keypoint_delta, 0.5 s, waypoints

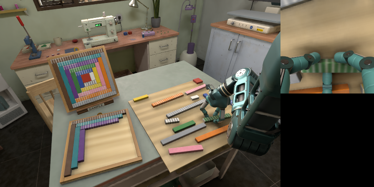R 317 561 522, -1 100 0, 94 1 -34, 31, tips 0 -23 151, 20 12 151, -21 12 152. Base. Camera 583, -4 60 80, 100 7 0

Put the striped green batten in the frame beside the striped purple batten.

R499475499514500496486499506t500503499i496498499m505497499 B500500500
